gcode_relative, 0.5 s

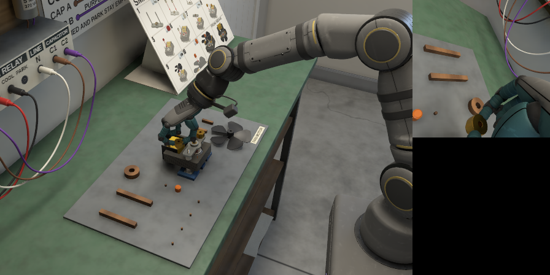R 537 -75 960, 0 0 -100, 88 48 1, 8, tips 15 24 90, 15 52 92, 6 37 53. Base. Camera 296 652 1608, 18 -75 -63, -96 -26 3

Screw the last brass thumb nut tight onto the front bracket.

G91 G1 X-12.6 Y-9.6 Z-1.2 A-0.1 B0.1 C0.4 S0.0
